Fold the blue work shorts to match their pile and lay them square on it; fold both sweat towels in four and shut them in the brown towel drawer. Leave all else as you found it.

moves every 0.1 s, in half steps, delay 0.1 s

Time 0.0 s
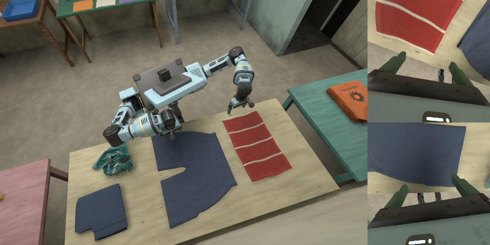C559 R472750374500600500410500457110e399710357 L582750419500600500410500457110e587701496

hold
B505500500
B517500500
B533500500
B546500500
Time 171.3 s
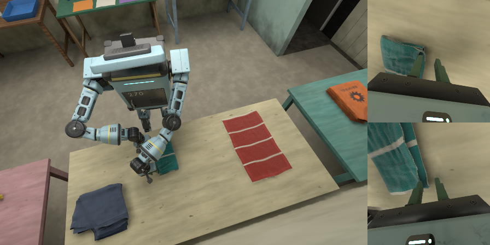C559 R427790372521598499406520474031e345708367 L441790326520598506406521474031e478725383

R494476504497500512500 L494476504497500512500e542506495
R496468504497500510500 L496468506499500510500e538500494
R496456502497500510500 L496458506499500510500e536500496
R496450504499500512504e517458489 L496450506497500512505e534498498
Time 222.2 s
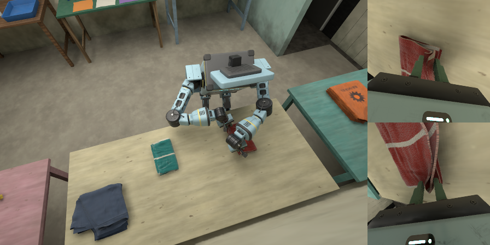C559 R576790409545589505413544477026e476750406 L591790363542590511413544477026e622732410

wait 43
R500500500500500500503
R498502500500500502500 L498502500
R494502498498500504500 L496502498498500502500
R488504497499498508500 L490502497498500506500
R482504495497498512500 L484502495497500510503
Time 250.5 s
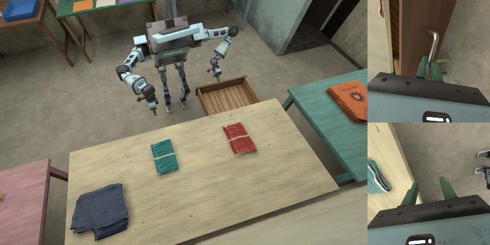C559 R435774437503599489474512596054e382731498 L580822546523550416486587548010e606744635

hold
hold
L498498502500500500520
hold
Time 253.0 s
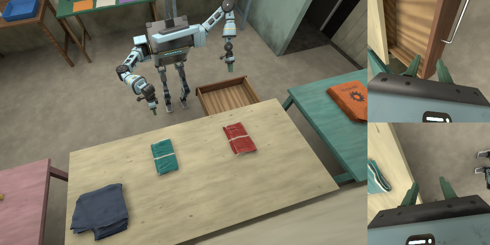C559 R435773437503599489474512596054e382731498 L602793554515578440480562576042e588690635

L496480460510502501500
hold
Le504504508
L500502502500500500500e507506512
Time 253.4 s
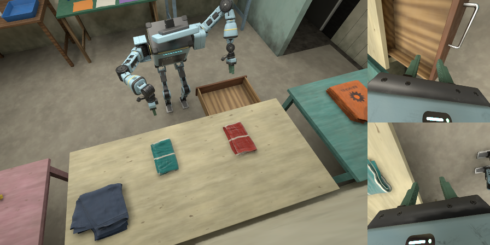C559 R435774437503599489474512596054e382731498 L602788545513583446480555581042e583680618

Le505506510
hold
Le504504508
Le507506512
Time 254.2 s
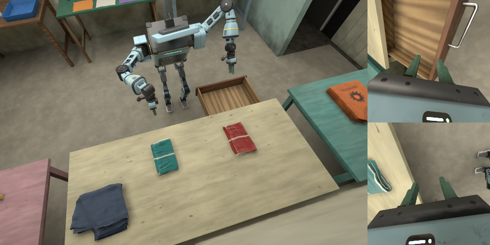C559 R435774437503599489474512596054e382731498 L602788545513583446480555581042e585683623

Le511516519
Le514522525
Le516528533
Le520536539
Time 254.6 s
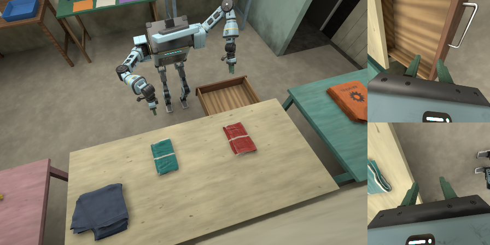C559 R435774437503599489474512596054e382731498 L602788545513583446480555581042e588687628

Le525546543
L500500496502500502503e527552540
L498490468508500503500e530548506
L494476436516500503505e534536462
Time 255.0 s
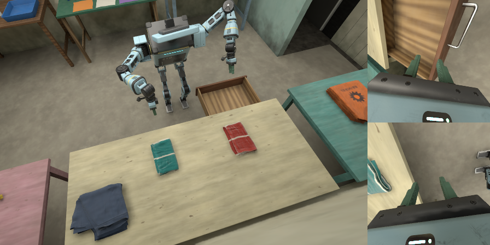C559 R435774438503599489474512596054e382731498 L602788544513584447479554581045e594698635

L491472424520500505500e534528434
L489472425520498505500e527518422
L491476426518498505500e517504413
L489478427518500505503e502490404
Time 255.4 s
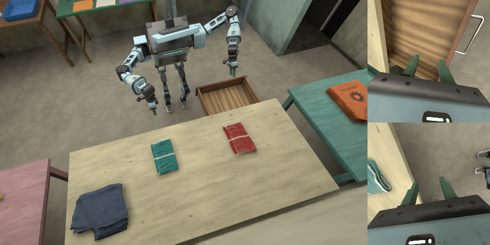C559 R435774437503599489474512596054e382731498 L600782528510591460477541588048e599701618

L487480427516500503500
L483482427512500503500
L483484427508500503500
L484486429508500501500
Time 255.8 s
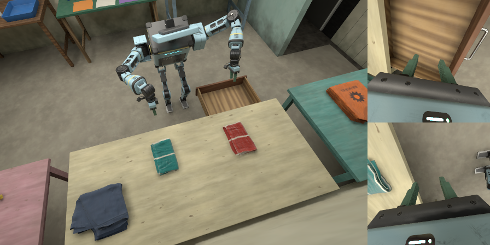C559 R435774437503599489474512596054e382731498 L597778512507596471476529593051e597698598

L482486429508500501500
L477486427508500501503e477506421
L477488427508498501500e483522425
L475490427508498501503e485534425
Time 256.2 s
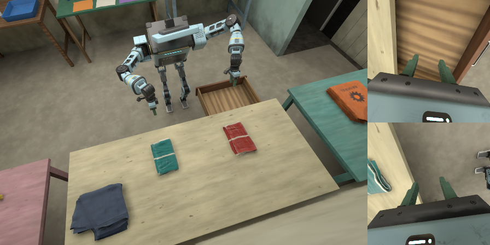C559 R435774437503599489474512596054e382731498 L592776496506597478476523594054e592699580

L476492429508500501500e482536429
L476494433508500501500e478538429
L476494441506500502500e476534437
L479496449506500502500e475532445
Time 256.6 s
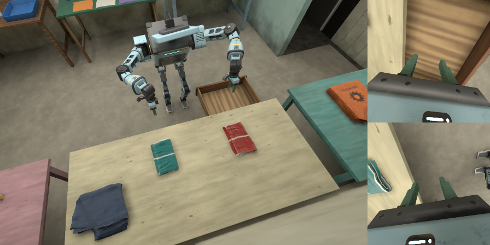C559 R435774437503599489474512596054e382731498 L587774481504599485475516595055e587707565

L483498459504500502500e479530455
L486500467504498502500e484532465
L491500477e490528475
L495502486e499524488
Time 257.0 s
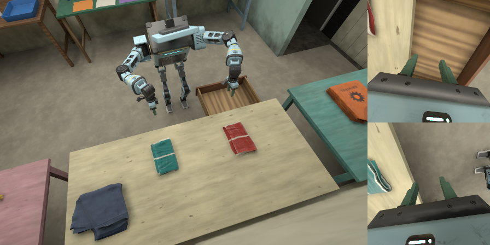C559 R435774437503599489474512596054e382731498 L584774474503599488474512596055e584712558

L498500494e502512494
L500500498e502506500
hold
hold
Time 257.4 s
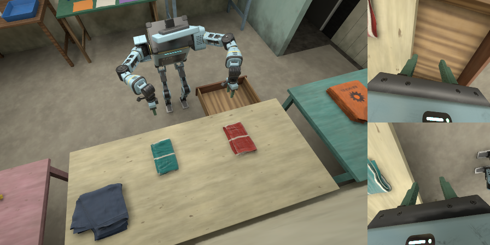C559 R435773437503599489474512596054e382731498 L583774472503599488474512596055e584716556

hold
hold
L502498500500498500500
L504498500498496502500
L506496500496494502500
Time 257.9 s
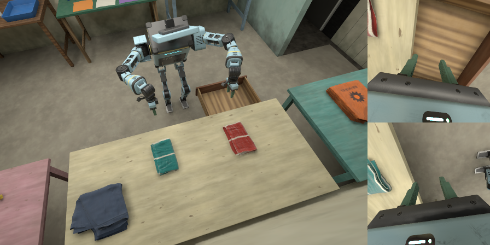C559 R435774437503599489474512596054e382731498 L583774472502599488472512595055e584716556

L508496500494490502500
L508496500494488502500
L510494497492488504500
L514492497490486505500
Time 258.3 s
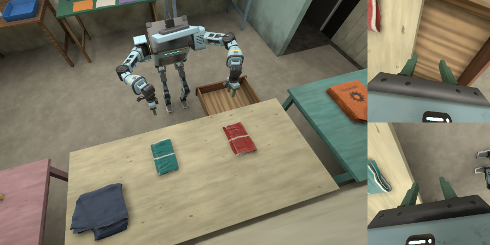C559 R435774437503599489474512596054e382731498 L585773471501599483465516592055e586715558

L516490499488482507500
L516490499488480507500
L516488497489478509500
L518488497487478509500e519504523
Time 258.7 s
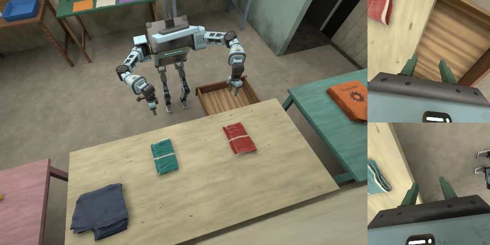C559 R435774437503599489474512596054e382731498 L589770471499597475450521584055e589715562

L520486499485476511500e524508529
L520484501483474513500e524504529
L522478499483472513500e522504533
L524476500481470515500e524504535
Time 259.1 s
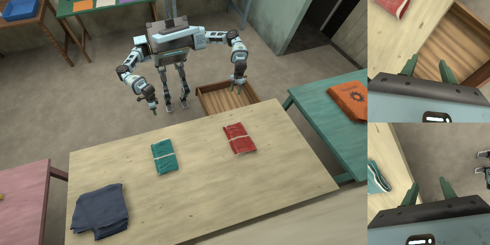C559 R435774437503599489474512596054e382731498 L593766471497593463433526570055e594716569

L524476502479468517500e526508538
L524472502479466519500
L526470502479466523500
L526466504478466525500
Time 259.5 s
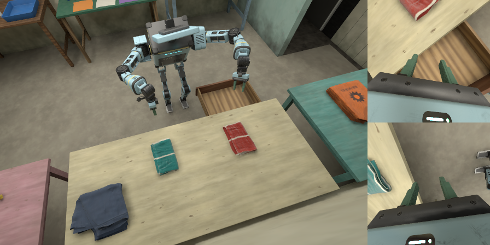C559 R435774437503599489474512596054e382731498 L599760471495585448415523546055e599717577

L527464508476466526500
L529460510474466528500e525518553
L529454510470466530500e525524555
L531450508466468528500
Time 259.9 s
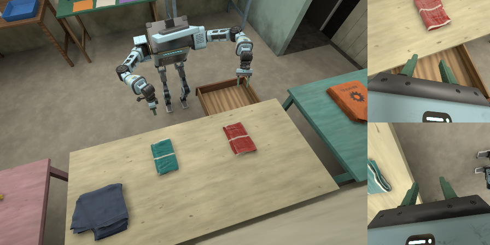C559 R435773437503599489474512596054e382731498 L604753473494574433403513522055e603719586

L526446502459478517500
L511452491457494493500
L491464479464512464500
L470474470468526444500
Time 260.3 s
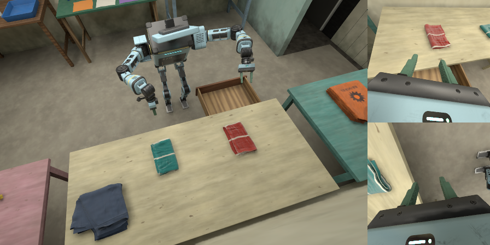C559 R435774438503599489474512596054e382731498 L608742473500551414401514508055e607724596

L458480469472532434500
L454484475473534428500
L463484486473532424500
L482484501473528424500
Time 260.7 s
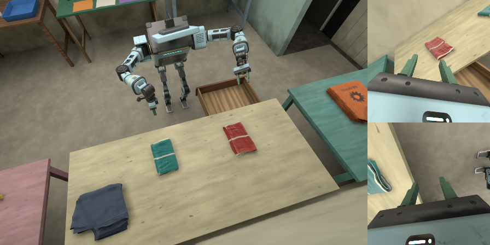C559 R435774437503599489474512596054e382731498 L598737466498529404431569522055e607724596

L509484519473524422500
L536484538475516419500
L562490554477510419500
L570500566479506419500
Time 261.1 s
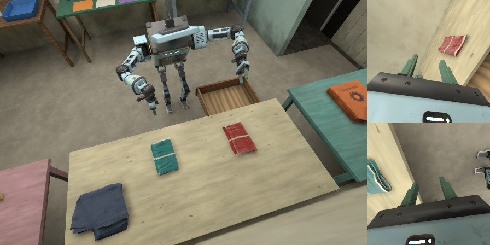C559 R435774437503599489474512596054e382731498 L605734474498512401486598512055e609728606

L566514570481504421500
L553528571485506421500
L536540568487508423500
L516554565487510425500
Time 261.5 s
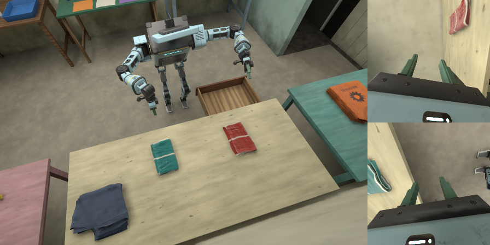C559 R435774437503599489474512596054e382731498 L616738488498502400538593501055e609734618

L498576560490512431500
L483590551491510446500e485590545
L476592538491504479500e478604537
L483580519493494516500e475600522
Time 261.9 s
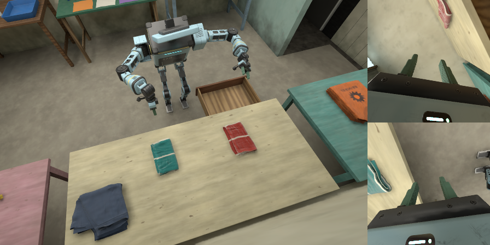C559 R435773437503599489474512596054e382731498 L614757501491495401574567490055e606757632

L504558502501484542500e480574505
L525534486505480554500e489546491
L537516478511480555500e499520480
L539512478516482557500e504504476
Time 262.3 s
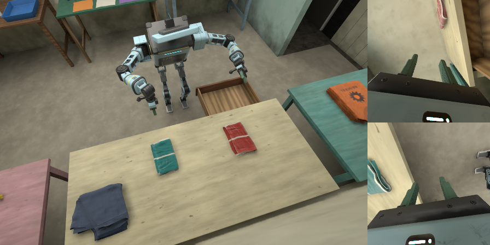C559 R435774437503599489474512596054e382731498 L618765499506497400546589500055e603768630

L531510478518486557500e504502474
L521510479518490557500e504502474
L505512482519494555500e506498472
L493512482521498555500e506496474
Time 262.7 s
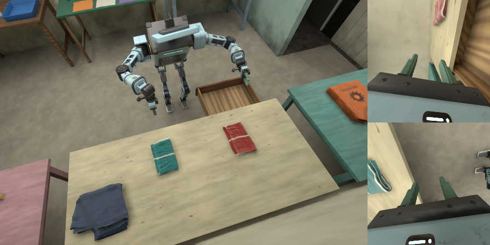C559 R435774437503599489474512596054e382731498 L623768494512515402505599515055e605768624

L479504485521504553500e506492474
L467498488521508553500e506490474
L459492493521512551500e506488476
L452482499519516551500e507484478
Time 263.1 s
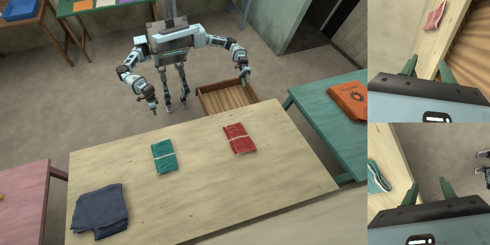C559 R435774437503599489474512596054e382731498 L617768492497532405468590531055e606766618

L446472505519518549500e507480480
L442464510519522547500e507480478
L441460512519524545500e506480476
L445470511520524539500e504486472
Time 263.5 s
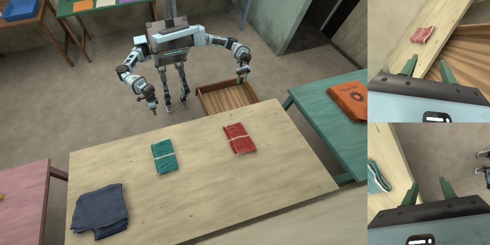C559 R435774437503599489474512596054e382731498 L605761493470539413445568549055e608762614

L452492503520522531500e500500464
L459518489519518521500e497508454
L464542474521514511500e495510446
L464552466522514503500e490512440
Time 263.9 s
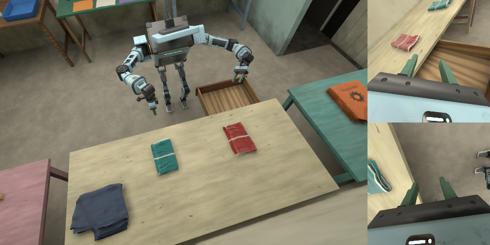C559 R435774437503599489474512596054e382731498 L597762492453543423442551564055e607762608

L462554464522512499500e490506438
L460552464524512497500e488500439
L460546466524512493500e488492439
L460540468521512491500e486490441
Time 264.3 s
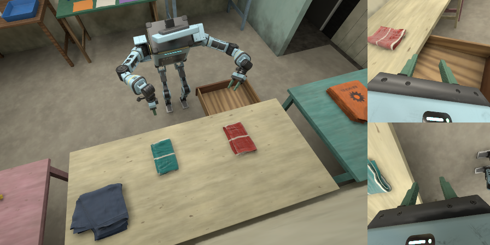C559 R435774437503599489474512596054e382731498 L587775484446558439451538578055e605763591

L462534472521512489500e484486443
L466528474519510487500e485482445
L471522478519510485500e485476447
L475520480519508483500e483476449
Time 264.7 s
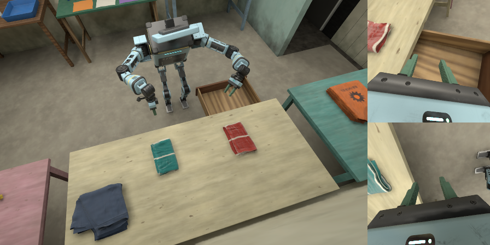C559 R435774437503599489474512596054e382731498 L580782478448571453461529587055e602759578

L479512481519508481500e481472451
L485508485517506479500e483466455
L489504487515506479500e483466459
L493500488515504479500e482466461
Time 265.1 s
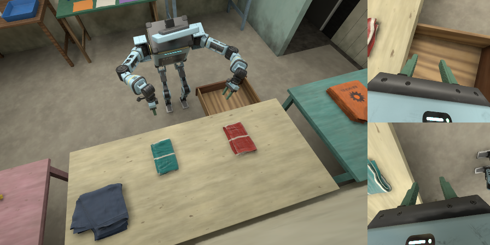C559 R435774437503599489474512596054e382731498 L576784474457583466469522593055e598752569

L497496490515502479500e482466465
L501492490513502479500e482462469
L505492492513502479500e480468471
L508486494511500479500e482466475
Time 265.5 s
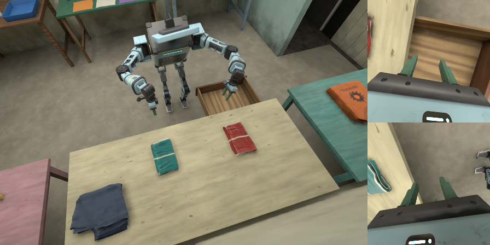C559 R435774437503599489474512596054e382731498 L576783472470592475474517595055e594745561

L510484495509500479500e485464479
L512482495509498481500e483470479
L512482495509498481500e483470483
L514482497507498484500e485470483
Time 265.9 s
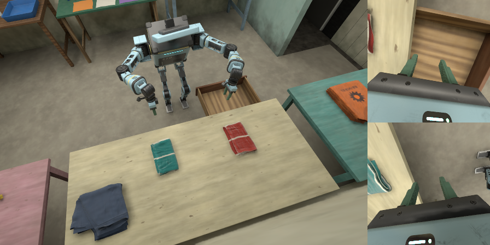C559 R435774437503599489474512596054e382731498 L579779471483597482475514596055e590738557

L514480497505498484500e487472489
L512478497505498486500
L512484499505498486500
L512482497503498488500
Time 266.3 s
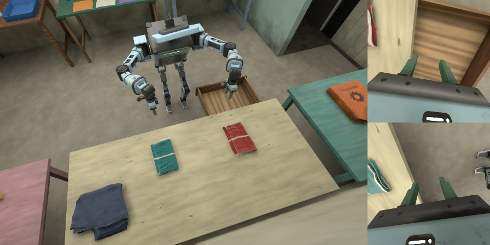C559 R435774437503599489474512596054e382731498 L581775471493599486475512596055e588734555

L510484499503496490500
L508486500501498492500e494482496
L506488502501498492500e496482498
L506490502e498488498
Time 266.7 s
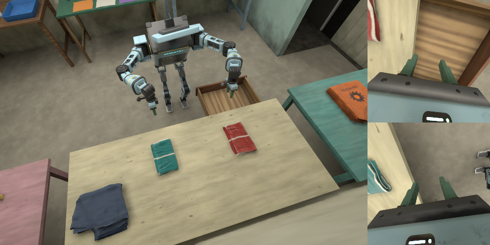C559 R435773437503599489474512596054e382731498 L583772471501599487475512596055e586730553

L504496500502500496500e496496498
Le496498498
L500498500
hold
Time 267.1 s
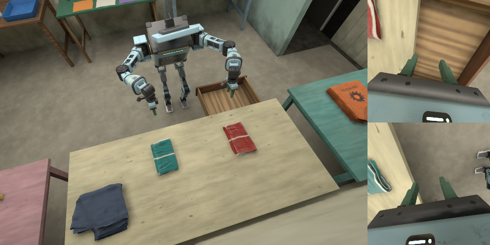C559 R435774437503599489474512596054e382731498 L584771471503599489475512596055e585729553

hold
hold
B502500500
B509498500
B521496499
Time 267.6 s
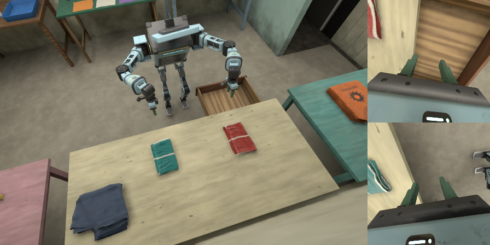C559 R435773437503599488474512596054e382731497 L584771470503599488475512596055e585728551

R500504496500500500500 B535494499
B547492498
B555490498
B560489498
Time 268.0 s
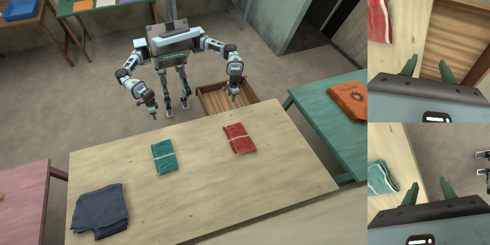C559 R436773424503599488474512596054e382731485 L584771457503599488475512596055e586729538

B561489498
B559489498
B554490498
B545492498
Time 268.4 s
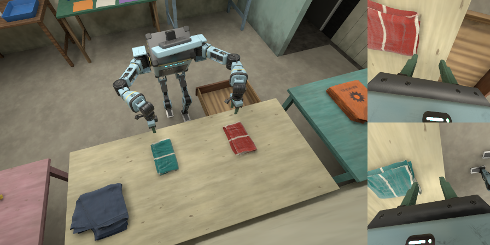C559 R437774397503599488475512596054e384731459 L586771429503599488475512596055e588728511

B534494499
R500496504 B522496499
B509498500
hold
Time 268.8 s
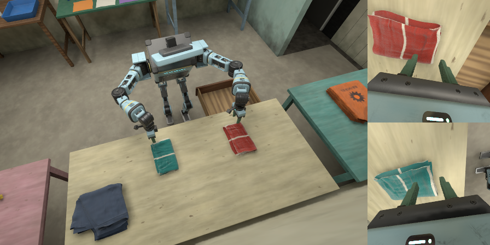C559 R437774380503599489476512596054e384731442 L586771411503599489476512596055e589728494

hold
hold
hold
hold
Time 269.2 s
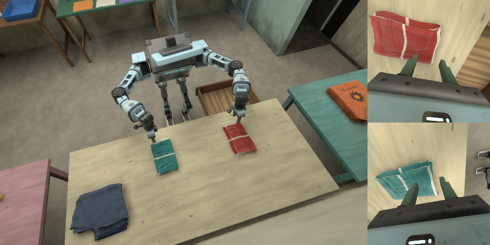C559 R437773381503599488475512596054e384731443 L586771412503599488476512596055e589728494

hold
hold
R502504500 L500504500
R504508500500500500503 L500510500
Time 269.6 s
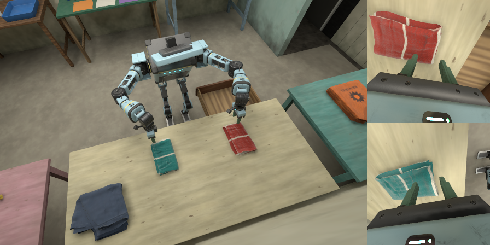C559 R437774381503599488476512596054e384731443 L586771412503599488476512596055e589729494

R510516499 L502518500
R514522499498500500503 L502526500498500500500
R518532497 L502536500
R520540497 L502544500496500500500
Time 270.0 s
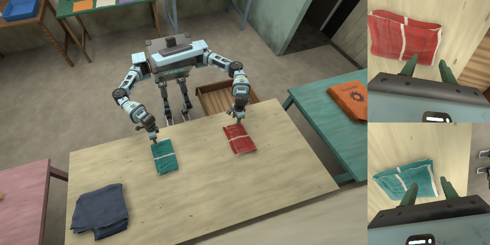C559 R440779381503599488475513596058e386733442 L587777412503599488476513596055e590731495

R524546495498500498500 L502552500496500498500
R526548496498500498503 L502556500496500498500
R526546496498500498500 L502554500
R524542497498500500500 L502548500496500500500
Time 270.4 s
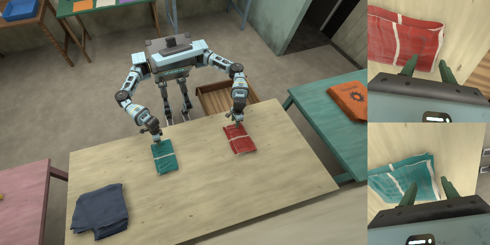C559 R446789380504599486476514596061e389738441 L587788412504599485476516596055e593737497

R520534497498500500500 L502538500e506510508
R516526499 L502530500
R508516500 L500518500
R504512498498500500500 L500514500
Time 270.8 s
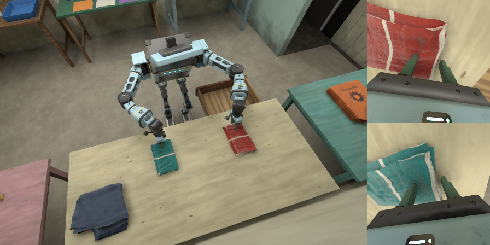C559 R449794379503599485476515596061e392740440 L587795412504599484476517596055e593740497

L500504500498500500500
L500502500
hold
hold
